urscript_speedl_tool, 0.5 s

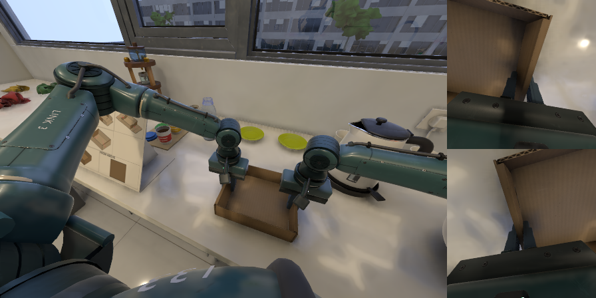R 209 412 247, 0 100 1, -94 0 35, 9. L 17 410 318, 2 100 0, -93 2 36, 20. Base. Head 20 38. Camera 437, 0 62 78, 100 0 0

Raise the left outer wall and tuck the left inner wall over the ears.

speedl(in_tool([0.000, 0.000, 0.000, 0.00, 0.00, 0.00]), a=5) # right
rq_move(255) # right
speedl(in_tool([0.001, -0.002, -0.011, 0.13, 0.00, -0.01]), a=5) # left
rq_move(254) # left
set_base([0.000, 0.000, 0.000])
set_head([0.00, 0.00])
